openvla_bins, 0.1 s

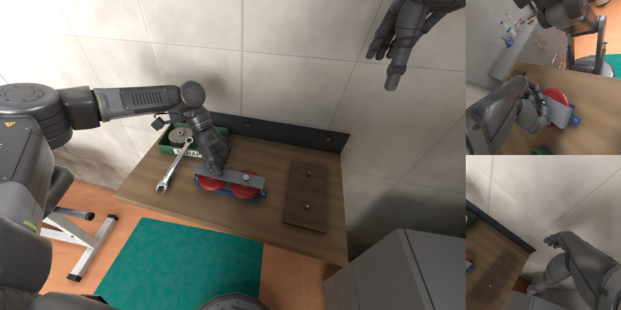R 251 -150 340, 2 68 73, 24 -71 66, 96, tips 15 -12 123, 21 106 124, 4 106 125, -13 107 122, -28 104 102. L -60 49 606, 1 68 74, -61 -58 54, 5, tips 17 -33 106, 18 -61 108, 7 -45 63, -10 -42 56, -22 -42 51. Base. Head 14 46. Camera 1415, -2 -68 -73

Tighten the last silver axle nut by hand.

128 128 128 128 128 128 255 128 128 128 128 128 128 128 128 128 128 128 128 128 128 128 128 128 128 128 158 161 0 128 128 128 128 128 128 128 128 128 128 128 128 128 128 128 128 128 128 128 128
